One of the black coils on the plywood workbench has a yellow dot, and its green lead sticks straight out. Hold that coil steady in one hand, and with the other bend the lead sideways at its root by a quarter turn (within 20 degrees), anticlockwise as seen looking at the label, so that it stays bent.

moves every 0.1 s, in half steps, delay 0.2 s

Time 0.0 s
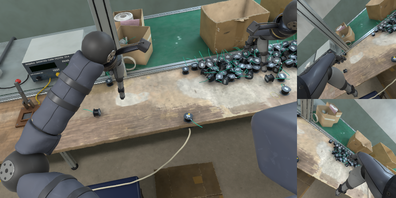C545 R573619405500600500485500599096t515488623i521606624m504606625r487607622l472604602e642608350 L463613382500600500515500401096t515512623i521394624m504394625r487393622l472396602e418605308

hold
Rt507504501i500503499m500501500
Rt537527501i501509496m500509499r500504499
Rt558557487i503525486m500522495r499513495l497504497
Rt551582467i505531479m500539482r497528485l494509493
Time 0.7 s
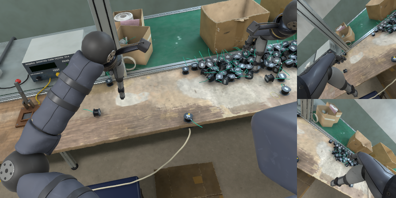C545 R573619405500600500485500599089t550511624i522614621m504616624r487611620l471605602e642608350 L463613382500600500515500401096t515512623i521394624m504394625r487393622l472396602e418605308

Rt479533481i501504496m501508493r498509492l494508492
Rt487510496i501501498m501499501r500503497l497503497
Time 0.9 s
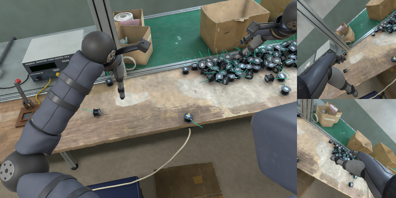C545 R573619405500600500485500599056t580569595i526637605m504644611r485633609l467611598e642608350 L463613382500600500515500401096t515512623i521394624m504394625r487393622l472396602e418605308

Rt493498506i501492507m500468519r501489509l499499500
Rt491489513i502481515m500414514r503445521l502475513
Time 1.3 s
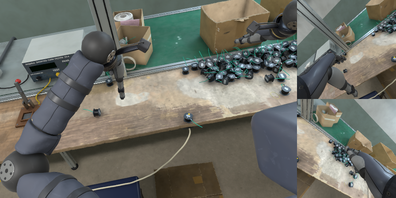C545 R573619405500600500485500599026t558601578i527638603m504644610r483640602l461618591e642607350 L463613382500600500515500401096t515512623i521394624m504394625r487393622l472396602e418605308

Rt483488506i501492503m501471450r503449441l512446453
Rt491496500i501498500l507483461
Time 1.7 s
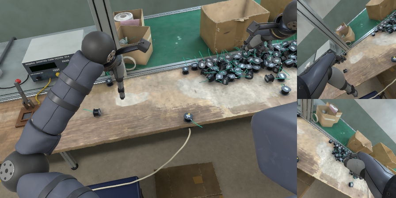C545 R573619405500600500485500599000t536582594i529611622m505539573r489537574l476537574e642608350 L463613382500600500515500401096t515512623i521394624m504394625r487393622l472396602e418605308

Rt499499500i500502499l501501496 Lm500502500
Rt500499500r500500498l500500498 Li498500500m500519499r500511501l500502501
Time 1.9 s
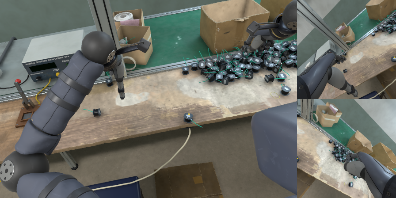C545 R573619405500600500485500599000t534581594i529608623m505539568r490536563l478536559e642608350 L463613382500600500515500401096t515512623i521394624m504394625r487393622l472396602e418605308

Rr500501499l500500499 Li496500500m500544485r500542494l502524507
Rt500499500l500501499 Li495500500m501556462r502564467l506554496
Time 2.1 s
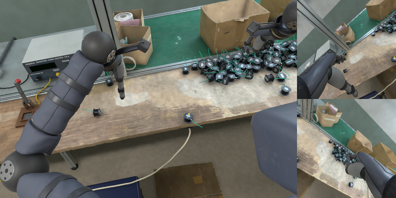C545 R573619405500600500485500599000t533579595i528607624m505540565r490537560l479537556e642608350 L463613382500600500515500401096t515512623i521394624m504394625r487393622l472396602e418605308

Rl500501499 Lm502542456r503552448l507562468
Li498500500m502519468r502525453l504539454
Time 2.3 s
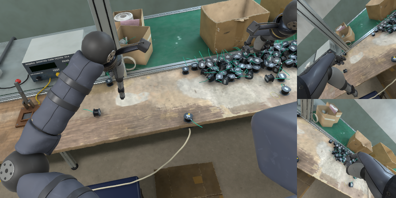C545 R573619405500600500485500599000t533579594i528607624m505540564r490537559l478537556e642608350 L463613382500600500515500401093t515512623i519394624m504415623r487408622l472402605e418605308

Ll501512464
Lm501502493l500499483
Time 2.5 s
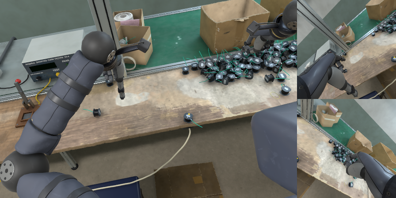C545 R573619405500600500485500599000t533578594i528607624m505540564r490538559l478537555e642608350 L463613382500600500515500401074t515512623i516395624m505452592r489456592l477449599e418605308

Lt500499500i500501500m500500495r500499497l501500495
R494504496 L507506502499502498500t500491501i500509501l501500497
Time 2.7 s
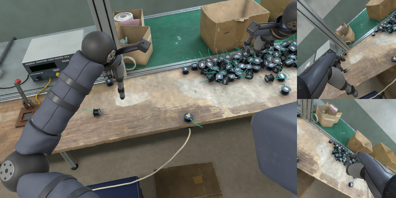C545 R573619405500600500485500599000t533578594i528607624m505540564r490538559l478538555e642608350 L463613382500600500515500401072t515512623i516395624m506456579r490460569l478461566e418605308

R486510486497498499500 L517514506499506496500t500488501i500511501
R472520477493494498500 L532528511499512492500t500485501i500514501
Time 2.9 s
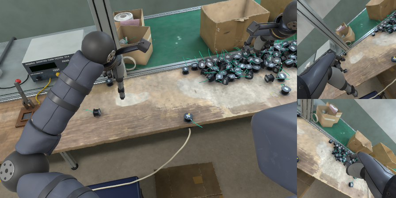C545 R573619405500600500485500599000t533578594i528607624m505540564r490538559l478538555e642608350 L463613382500600500515500401071t515512623i516395624m506457576r490460567l478461561e418605308

R459528466490492497500 L549542515498518488500t500489501i500511501m500500499r500500499l500500499
R449536457490492495500 L561554519496522484500t500496500i500504500m500501500r500501500
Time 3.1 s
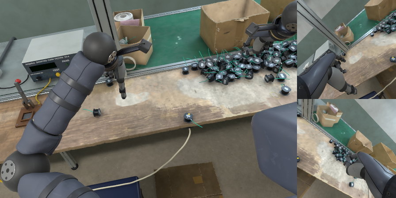C545 R572620403500600499484501599000t533578594i528607624m505540564r490538559l478538555e642608351 L465614383501600500513499401060t515505624i516403625m506456574r490460566l479461560e419606308

R443542451488492496500 L569562523497524482500t500492500i500507500m500500499
R439544447488490496500 L573566523497526482500t500483499i500516499m500500497r500500497l501500497
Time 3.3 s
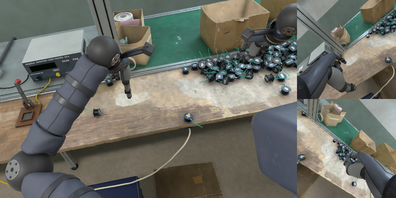C545 R568623400501600496481504598000t533578594i528607624m505540564r490538559l478538555e640609352 L470619384505600499507498400049t515497625i516411626m506456574r490459566l479461560e419609310

R439544447488490496500 L573568523497526482500t499500500i499499500m500500501r500499500l501500500
R439546447486490497500 L573568523497526480500t500505500m500500501
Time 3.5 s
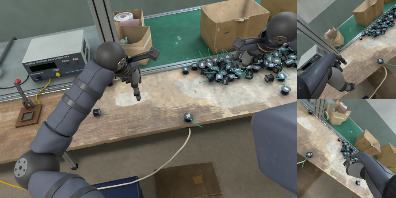C545 R562627394503600492479508597000t533578594i528607624m505540564r490538559l478538555e636610354 L477625387512599496498497400045t515494625i516413625m506457574r490460566l478461559e421613312

R439548448486490497500 L571568524497528480500t500510500m500500502r500500502l500500502
R440550450488490496500e458500514 L570570525497528480500
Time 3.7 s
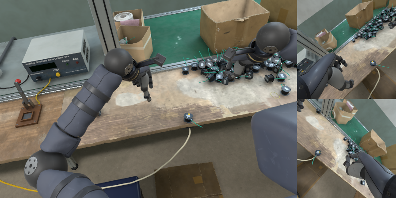C545 R557631390504599489476512596000t533578594i528607624m505540564r490538559l478538555e632612356 L483631389516599494490496401032t515486624i516422625m506456572r490460565l479461558e424618314

R440550450488490496500e460492513 L571572524497526482500
R442550450488490496500e456502513 L571572522497526482500
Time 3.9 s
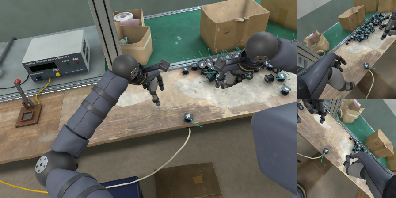C545 R549637383506598483472519594000t533578594i528607624m505540564r490538559l478538555e627615357 L494640392524597490477495403044t515493625i515413626m506457574r490460566l479461559e427623317

R444556451486490497500 L569574523497526482500
R452554459488492496500 L559568520497522482500
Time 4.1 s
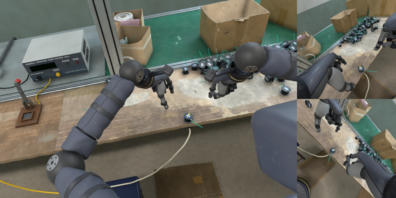C545 R542642377509597479469523592000t533578594i528607624m505540564r490538559l478538555e623614359 L501648394529594485467496406046t515495624i515412625m506457574r490460566l479461560e431628319

R462548468490494497500 L547560516497518486500
R474536478493494498500 L531544509498514490500e528522511
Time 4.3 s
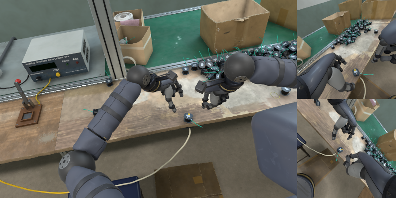C545 R537647373511596476466527590000t533578594i528607624m505540564r490538559l478538555e617616360 L507653396533593482459497409046t515495624i515412625m506457574r490460566l479461560e436633322

R484526487496496500500 L519530505499510492500e515512505
R493516494 L510518503
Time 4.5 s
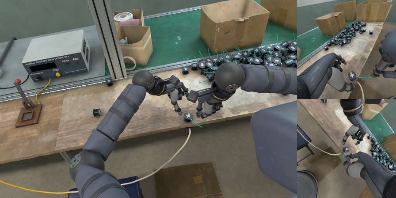C545 R532654368513595471464532588000t533578594i528607624m505540564r490538559l478538555e613619361 L515662398538590477451498413046t515495624i515412625m506457574r490460566l479461560e441637324

R499506498498500501500 L503508501
R500500500
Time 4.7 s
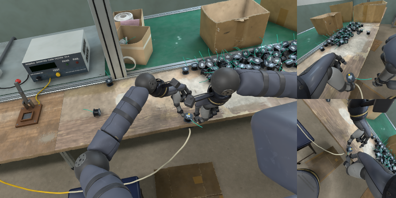C545 R530657366514594469462534586000t533578594i528607624m505540564r490538559l478538555e612620361 L517665399539588475447500415046t515495624i515412625m506457574r490460566l479461560e443639325

hold
hold
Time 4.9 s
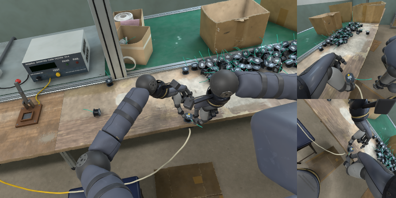C545 R530658366514594469462534586000t533578594i528607624m505540564r490538559l478538555e611621361 L517667399540588475447500415046t515495624i515412625m506457574r490460566l479461560e443639325

hold
R500502500 L500518500500502500500t500495500i500504500
R501504502 L500538500
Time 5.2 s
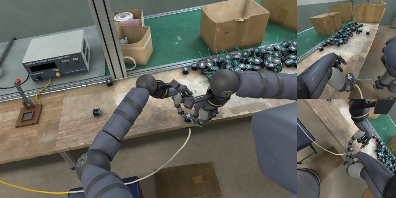C545 R529658366514594468462535586000t533578594i528607624m505540564r490538559l478538555e611621361 L517667399540588475447500415046t515495624i515412625m506457574r490460566l479461560e443639325

R499506503 L500552500t500495500i500504500
R498508505 L500554500t500496500i500505500
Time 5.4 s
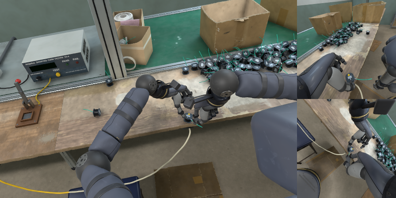C545 R529658366514594468462534586000t533578594i528607624m505540564r490538559l478538555e611621361 L517668399539588475446500416045t515494624i515412625m506457574r490460566l479461560e443640324

R496510506 L500542500502500499500t500496500
R496512506 L500528500i500505500
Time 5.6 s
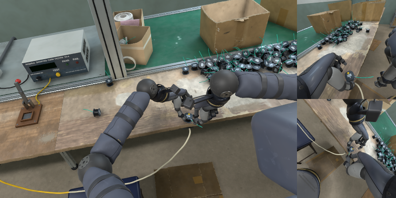C545 R529658366514594468462534586000t533578594i528607624m505540564r490538559l478538555e611622361 L517673399539588474446500416040t515490624i515415625m506457574r490460566l479461560e444642324

R495512504 L500514500t500497500i500505500
R498512505 Lt500497500i500505500
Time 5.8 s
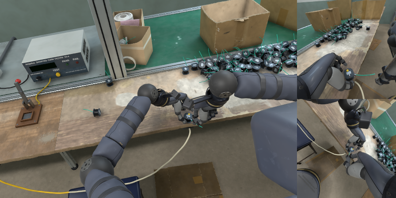C545 R529659367514594468462535586000t533578594i528607624m505540564r490538559l478538555e611622360 L517678399540588475446500416036t515488624i515419625m506457574r490460566l479461560e445645323

R498512505 Lt500496500i500505500
R496514506 Lt500496500i500505500
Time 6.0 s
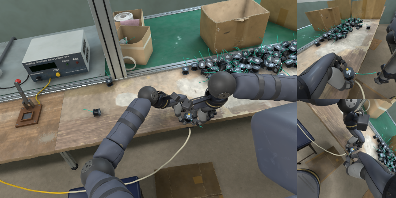C545 R529661367514594468462535586000t533578594i528607624m505540564r490538559l478538555e611623360 L517680399540588475446500416033t515486624i515421625m506457574r490460566l479461560e445645322

R496514506 Lt500496500i500506500
R496512506 Lt500496500i500506500
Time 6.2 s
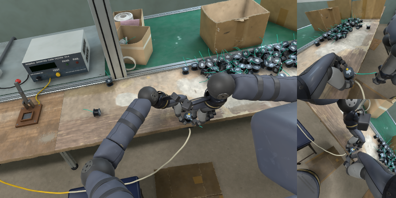C545 R528662368514594468462535586000t533578594i528607624m505540564r490538559l478538555e611623360 L517680399540588475446500416029t515484624i515424626m506457574r490460566l479461560e445645322

R497510503 Lt500496500i500506500
R497508503 Lt500496500i500506500
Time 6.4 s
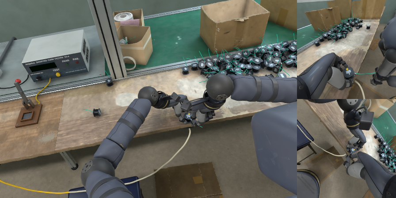C545 R528664369514594468462535586000t533578594i528607624m505540564r490538559l478538555e610624360 L517680399540588475446500416026t515482624i515427626m506457574r490460566l479461560e445645322

Lt500496500i500506500
R499502503 Lt500495500i500506500
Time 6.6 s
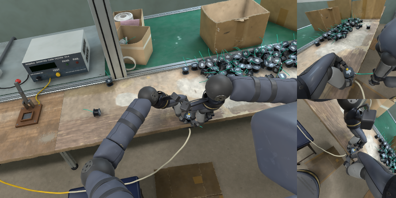C545 R527665369514594468462535586000t533578594i528607624m505540564r490538559l478538555e610625360 L517680399540588475446500416022t515480624i515431626m506457574r490460566l479461560e445645322

Lt500495500i501506500
R500502500502500499500 Lt500499500i500502500
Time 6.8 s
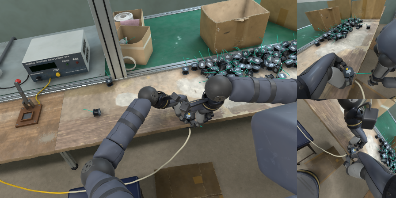C545 R527665370514594468462535586000t533578594i528607624m505540564r490538559l478538555e610625360 L517680399540588475446500416018t515478625i515434626m506457574r490460566l479461560e445645322

Lt500494499i501507498m500500499r500500499l500500499
Lt501488497i502512496m500500497r500500497l500500497
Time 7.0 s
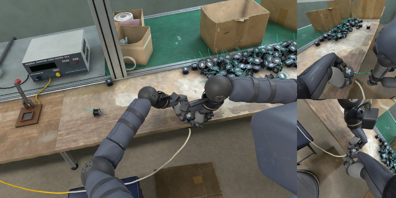C545 R527666370514594468462534586000t533578594i528607624m505540564r490538559l478538555e610625360 L517680399540588475446501416015t515476625i515436626m506457574r490460566l479461560e445645322

Lt501484496i502515495l501500497
Lm500500497r500500497
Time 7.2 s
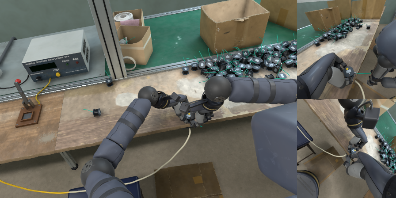C545 R527666370514594469462534586000t533578594i528607624m505540564r490538559l478538555e610625360 L517680399540588475446501416015t515477625i515437626m506457574r490460566l479461560e445645322

Lt501484496i502515495m500500497r500500497l501499497
Lm500500497
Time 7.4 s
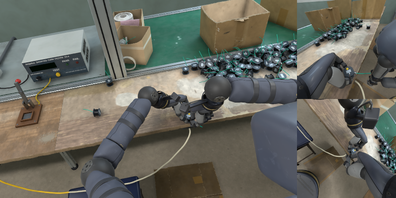C545 R527666370514594469462534586000t533578594i528607624m505540564r490538559l478538555e610625360 L517680399540588475446500416014t515476624i516438626m506456572r490460564l479461557e445645322

Lm500500497r500500497
Lm500500497r500500497l500500498
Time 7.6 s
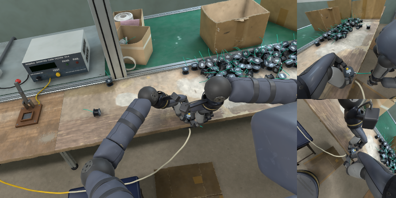C545 R527666370514594469462534586000t533578594i528607624m505540564r490538559l478538555e610625360 L517680399540588475446500416014t515475624i515438626m506456570r490460562l479460556e445645322

hold
Lm500500497r500499497l500500498
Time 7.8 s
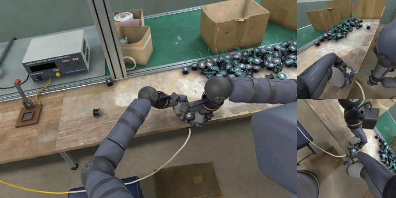C545 R527666370514594469462534586000t533578594i528607624m505540564r490538559l478538555e610625360 L517680399540588475446500416014t515475624i515438626m506456568r490460560l479460555e445645322

R503504503
R507512506 Lm500500497l500499498
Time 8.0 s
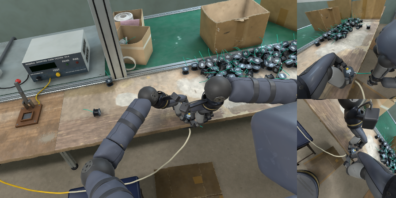C545 R527666370514594469462534586000t533578594i528607624m505540564r490538559l478538555e610625360 L517680399540588475446500416014t515475624i515438626m506456567r490460559l479460553e445645322

R509520507
R508526505 Lm500499498r500499499
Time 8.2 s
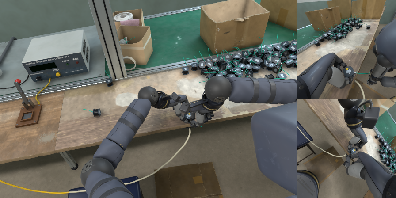C545 R528666370514594469462534586000t533578594i528607624m505540564r490538559l478538555e610625360 L517680399540588475446501416014t515475624i515438626m507456565r490459557l479460552e445645322

R508528505
R512524504
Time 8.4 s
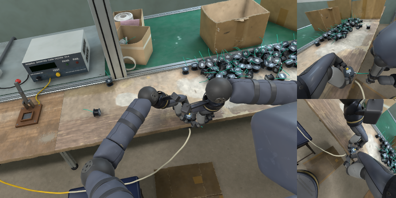C545 R528668371514594469462534586000t533578594i528607624m505540564r490538559l478538555e611626360 L517680399540588475446501416014t515475624i515438626m507456564r490459557l478459551e445645322

R519514504 Lr499498499l500499500
R524504508
